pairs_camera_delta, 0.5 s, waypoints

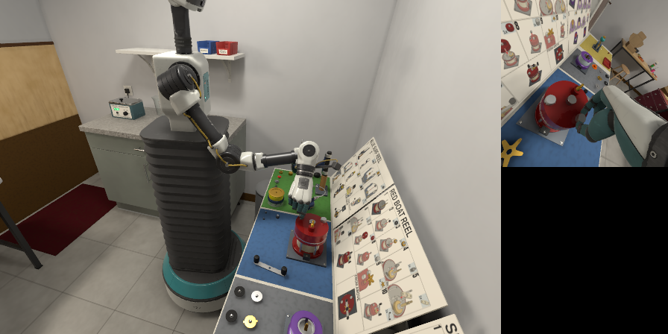R 186 168 854, -3 86 51, -28 48 -83, 7, tips 15 31 124, 16 61 125, 6 45 63, -10 43 56, -22 42 51. Base. Camera 712, 2 -86 -51

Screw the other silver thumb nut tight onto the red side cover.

position x=+1 y=-1 z=+0 rotation rx=+0.4 ry=-13.5 rz=-8.4 grip=+4 thumb thumb_x=+0 thumb_y=-3 thumb_z=+0 index index_x=+0 index_y=+3 index_z=+1 middle middle_x=+0 middle_y=+0 middle_z=+0 ring ring_x=+0 ring_y=-1 ring_z=+0 little little_x=+1 little_y=+0 little_z=+0
